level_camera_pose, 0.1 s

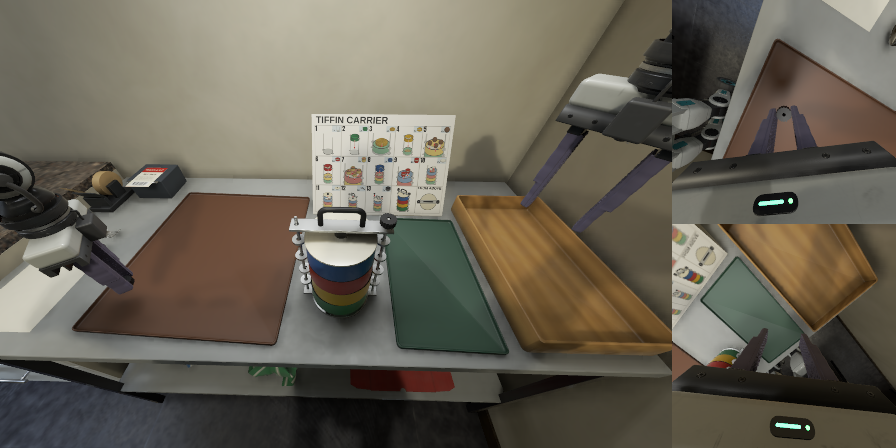R 339 229 260, 0 100 0, 60 0 -80, 60. L -443 412 246, -1 100 0, -54 -1 84, 26. Base. Head 0 45. Camera 502, 0 71 71, 100 0 0
R585557315500600500560500420060 L389603312499600500446499584026 B500500500 E500500

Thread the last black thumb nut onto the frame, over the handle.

L401597312500600500420500559022
